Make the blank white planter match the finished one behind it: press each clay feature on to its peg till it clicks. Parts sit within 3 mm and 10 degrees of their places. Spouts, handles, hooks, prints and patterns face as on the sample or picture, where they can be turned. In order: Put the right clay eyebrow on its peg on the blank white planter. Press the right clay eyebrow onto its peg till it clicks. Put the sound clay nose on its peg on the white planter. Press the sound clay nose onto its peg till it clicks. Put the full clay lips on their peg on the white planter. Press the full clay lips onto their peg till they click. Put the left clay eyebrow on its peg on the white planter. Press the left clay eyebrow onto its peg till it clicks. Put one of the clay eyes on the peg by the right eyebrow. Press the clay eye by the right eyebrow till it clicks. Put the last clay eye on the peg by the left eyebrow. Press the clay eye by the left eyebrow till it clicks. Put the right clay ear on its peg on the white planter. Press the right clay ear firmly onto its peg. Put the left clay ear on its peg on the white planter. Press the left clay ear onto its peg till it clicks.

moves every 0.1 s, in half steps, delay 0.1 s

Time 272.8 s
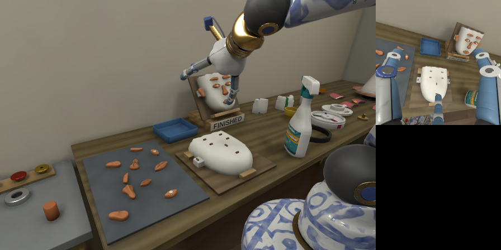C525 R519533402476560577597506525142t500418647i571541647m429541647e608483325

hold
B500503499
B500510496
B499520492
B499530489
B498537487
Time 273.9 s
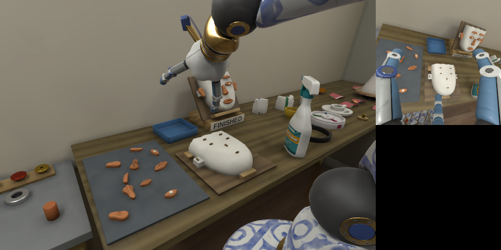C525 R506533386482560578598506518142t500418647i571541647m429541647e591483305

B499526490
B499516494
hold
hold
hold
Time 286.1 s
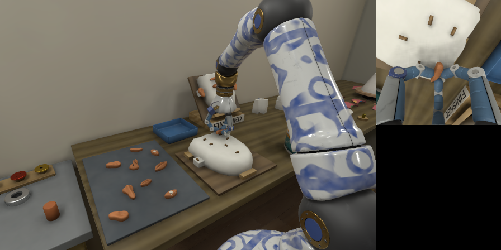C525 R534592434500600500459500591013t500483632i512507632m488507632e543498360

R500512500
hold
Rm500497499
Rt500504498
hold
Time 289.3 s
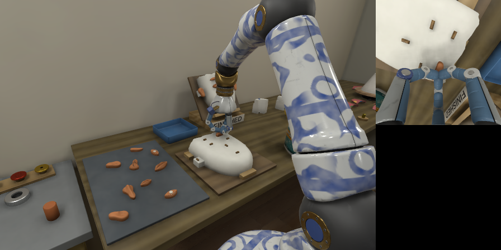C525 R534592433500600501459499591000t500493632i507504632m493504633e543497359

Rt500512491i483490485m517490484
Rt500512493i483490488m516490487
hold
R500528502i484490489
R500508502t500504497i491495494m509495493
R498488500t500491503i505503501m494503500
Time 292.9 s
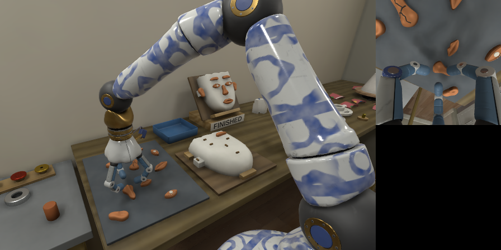C525 R461601372501600500560500420036t500474633i522513633m478513632e526496351

R502530498
R500536498
R500534500
R502522500
hold
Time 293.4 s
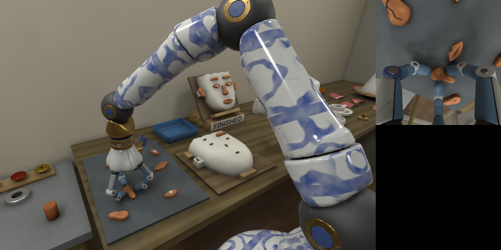C525 R461608372501600500560499420036t500474633i522513633m478513632e524499353

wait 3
Ri501500501
Rt500503500i498499500m502499500
Rt500506500i496497500m504498500
Rt500505500
Ri497498501m504498501
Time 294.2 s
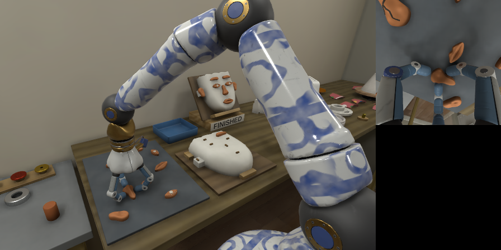C525 R461609372500600500560500420032t500477632i521512632m479512632e524499353

R500502498t500502501i496498501m503498501
Rt500502501m504497501
Rt500503500i498499500m500499500
Rt500500499i498499499m502499499
Rt500502498i495498497m505497497
Rt500502498i495497497m506497497
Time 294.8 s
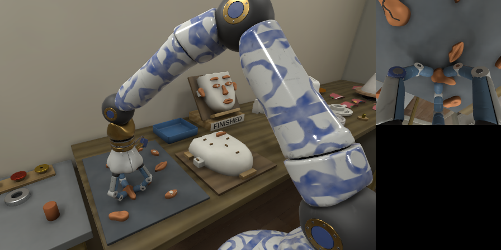C525 R461609372500600500560500420024t500480632i517510632m483510633e524499353

R500502500t500503498i494497497m506497497
R502494502
R507486506500502500500
R517476514502512502500t500503499
R529470525502526502500
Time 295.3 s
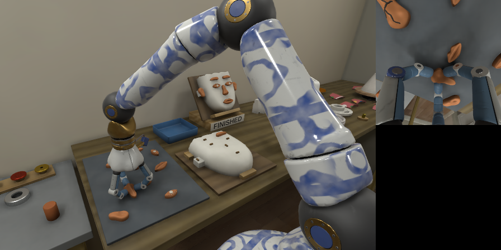C525 R462607373500600500559500419023t500481632i517509632m483510632e525499353

R541468536501546504500
R550468542503564507500
R556470543503576507500
R560472544503584507500
R562474545501584506500
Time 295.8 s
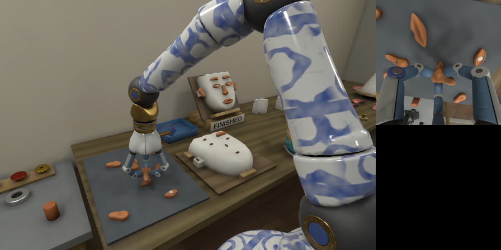C525 R474599383496600503511504401023t500481632i517509632m483510632e534491348

R562476543501584506500
R564478541499582504500
R564480541497582503500
R564480541495582503500
R567482540495582503500
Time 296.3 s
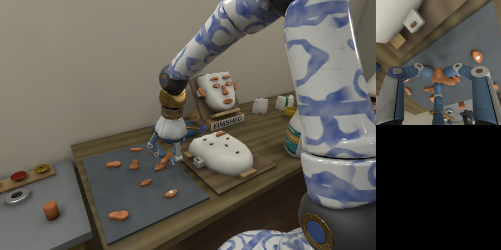C525 R491593393494600507439502421023t500481632i517509632m483510632e540486341

R566482535496582501500
R568484534494584501500
R570484534494584501500
R572486535494582501500
R571488530494582499500
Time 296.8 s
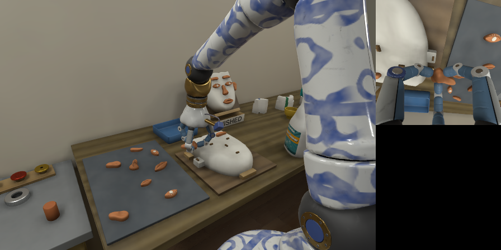C525 R509589403497600505401498486023t500481632i517509632m483510632e544485339

R571490528494582499500
R572492527494582499500
R574494525496582501500
R571500520496580499500
R564504516496574499500
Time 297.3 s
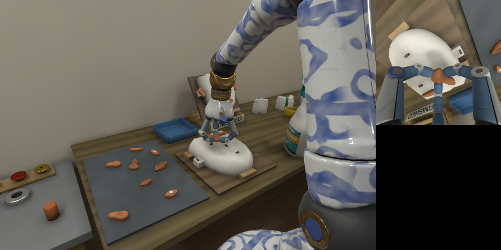C525 R528587409499600502418498557023t500481632i517509632m483510632e547485340

R546508513498556500500
R527508508498536498500
R512504503500518498500
hold
R500500500500500500500
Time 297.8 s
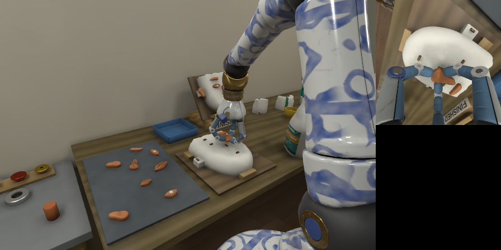C525 R537588411500600500445500583023t500481632i517509632m483510632e548485342

R500500500
R500502500
R501510496500500500500t500502499i493498496m507498496
R499520496
R498522498500502500500
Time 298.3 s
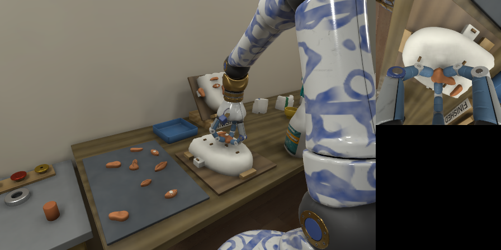C525 R537590411500600500445500583023t500481632i517509632m483510632e548486342

R500518498
R500514500
R500512500
R500508500
hold
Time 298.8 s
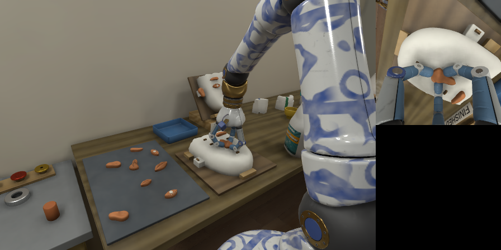C525 R537594411500600500446500584023t500481632i517509632m483510632e547487344

hold
R500502500t500501499i496499498m504499498
Rt500500501i499500500m501500500
Rt500499500i501500500m499500500
Rt500498500i502501500m498501500
Rt500498500i502501500
hold
R500486500t500498500m499501500
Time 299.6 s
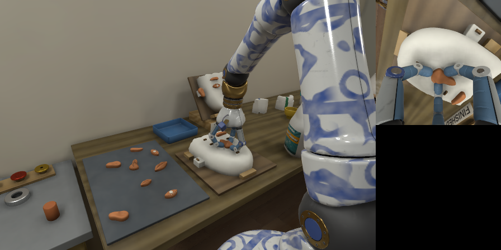C525 R537594411500600500446500584026t500479632i519510632m481511632e547487344

R500460500
R500452500i501501500
hold
R500494500
hold
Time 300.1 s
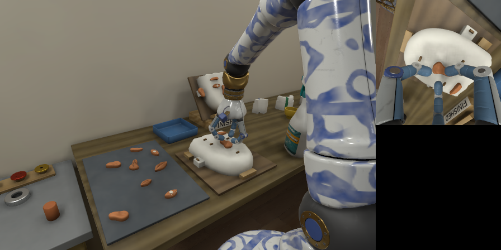C525 R537587411500600500446500584029t500477632i520511632m480511632e548485341

hold
R502502502t500505501i496498500m504498500
R501506506
Ri496498500m504498500
R500502502t500504500i496498500m504497500
R500502500t500504500i496498500m504497500
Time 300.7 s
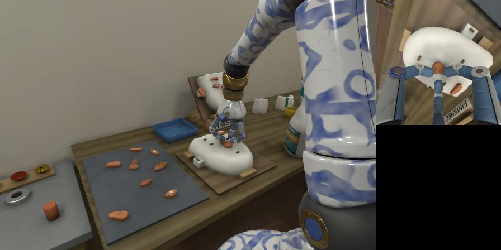C525 R537588412500600500446500584021t500482633i517509632m484510632e548486342

Rt500504500i496498500m504497500
R500502500t500504500i496498500m504498500
R500502500t500504500i496498500m504498500
R500510500t500504500i496498500m504498500
R500518500t500505500i496498500m504498500
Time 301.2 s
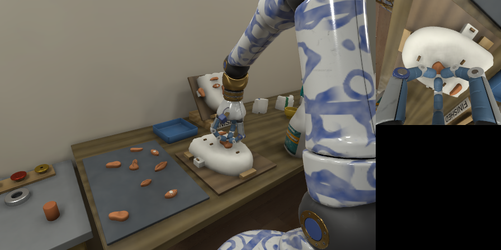C525 R537589412500600500446500584009t500488633i511507633m489506633e548486342

R500528500t500499500i498499500m504498500
R500536500t500502499i498498499m503498498
R500538500t500503498i496496498m505497497
hold
hold
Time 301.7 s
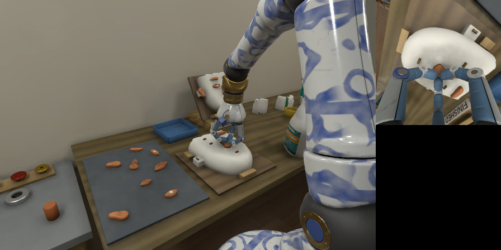C525 R537591412500600501445499584007t500489630i510507630m491506630e547486343

hold
R500508500t500502501i498498501m503498500
R498486500t500500501i499500500m501500500
R484478498498496500500t500499499i501500499m499500499
R460476495502492500500t500496499i503502500m496502500
R422490491504488501500t500490502i510505502m490506502
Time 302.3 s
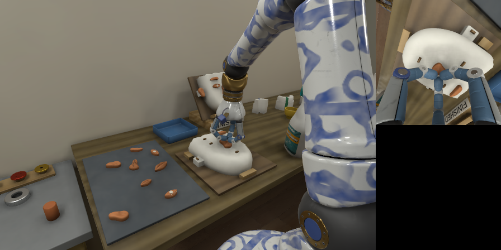C525 R536588412500600500445500583005t500489630i509506630m492505630e547486342

R392506486503482503500t500484502i514507502m486508502
R376520478505478503500t500486502i513506502m487508502
R376528476505478503500t500491501m491505501
R377534474503476503500i504502501
R379540473502476502500
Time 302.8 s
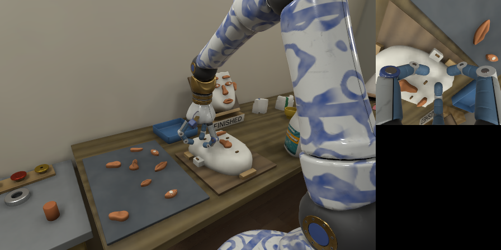C525 R509591408499600504432496573039t500472632i524514632m476514632e539487342

R389542473498478500500
R403542476494480499500
R432536483494484499500
R459526489497490497500
R483514494
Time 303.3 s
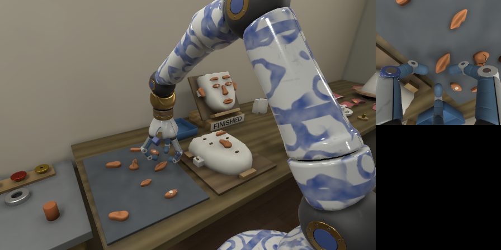C525 R483601402499600501419499559042t500471633i525514632m475515633e526495349

R494506499498498500500
hold
hold
R500512500
R502524500
